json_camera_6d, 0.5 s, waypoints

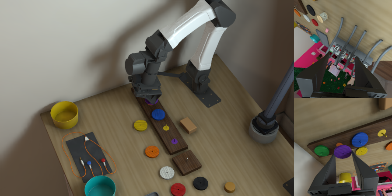R 17 -4 1818, -24 70 68, 31 72 -62, 48. L 352 369 1387, -71 44 55, 38 89 -23, 75. Camera 1433, 0 -66 -75
{"right": {"position": [0.017, -0.004, 1.818], "rotation": [0.918, -0.059, 0.392, 0.313, 0.716, -0.624], "gripper": 0.048}, "left": {"position": [0.352, 0.369, 1.387], "rotation": [0.597, -0.046, 0.801, 0.381, 0.895, -0.233], "gripper": 0.075}}

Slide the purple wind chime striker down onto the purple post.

{"right": {"position": [0.067, 0.069, 1.747], "rotation": [0.635, -0.382, 0.671, 0.754, 0.493, -0.433], "gripper": 0.038}, "left": {"position": [0.352, 0.369, 1.387], "rotation": [0.597, -0.046, 0.801, 0.381, 0.895, -0.233], "gripper": 0.075}}
